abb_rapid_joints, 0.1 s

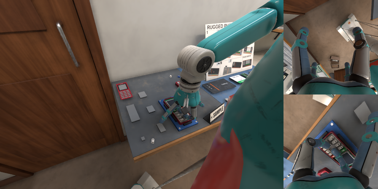R joints 16 73 -64 128 52 -70 85, 191 -344 831, -14 1 -99, 91 -40 -13, 10, tips 0 -12 111, 96 0 108, 0 11 112, -94 0 110. L joints 85 54 -58 99 -81 104 -25, 452 199 1199, 0 0 -100, 0 -100 0, 126, tips 0 73 123, 73 0 123, 0 -73 123, -73 0 123. Torso joints 564. Base. Head -45 43. Camera 135 -59 1164, 52 -52 -68, -71 -71 0
T_ROB_R: MoveAbsJ [16.1,72.5,-64.4,128.1,51.9,-70.1,85.2], vmax, fine, tool0;
T_ROB_R: g_MoveTo 9.5;
T_ROB_R: Set_thumb [0.0,-11.7,111.5];
T_ROB_R: Set_index [95.8,0.0,108.4];
T_ROB_R: Set_middle [0.0,11.2,111.6];
T_ROB_R: Set_ring [-94.2,0.0,110.3];
T_ROB_L: MoveAbsJ [84.8,54.0,-58.0,99.4,-81.2,103.7,-25.4], vmax, fine, tool0;
T_ROB_L: g_MoveTo 126.1;
T_ROB_L: Set_thumb [0.0,72.7,123.1];
T_ROB_L: Set_index [72.8,0.0,123.1];
T_ROB_L: Set_middle [0.0,-72.8,123.1];
T_ROB_L: Set_ring [-72.8,0.0,123.1];
Set_torso [564.4];
Set_base [0.0,0.0,0.0];
Set_head [-44.9,43.0];

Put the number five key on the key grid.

T_ROB_R: MoveAbsJ [17.9,75.2,-63.5,127.2,55.5,-68.4,78.9], vmax, fine, tool0;
T_ROB_R: g_MoveTo 9.8;
T_ROB_R: Set_thumb [0.0,-11.1,111.5];
T_ROB_R: Set_index [95.4,0.0,108.9];
T_ROB_R: Set_middle [0.0,11.6,111.7];
T_ROB_R: Set_ring [-97.2,0.0,107.3];
T_ROB_L: MoveAbsJ [84.9,53.9,-58.0,99.3,-81.2,103.7,-25.4], vmax, fine, tool0;
Set_base [0.1,0.0,0.0];
